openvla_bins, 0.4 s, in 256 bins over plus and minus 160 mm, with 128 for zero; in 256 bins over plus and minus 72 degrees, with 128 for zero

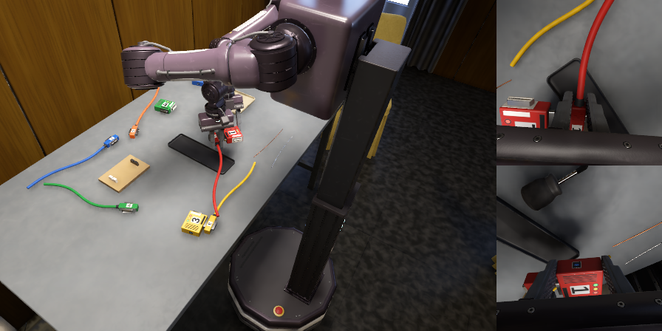R -69 -136 1289, 9 94 34, 95 -18 26, 59. L -109 -76 1214, -2 78 63, -95 18 -26, 18. Base. Camera 930, 6 -70 -71

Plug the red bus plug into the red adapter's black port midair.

128 128 128 128 128 128 115 132 128 128 127 128 127 0 128 128 128
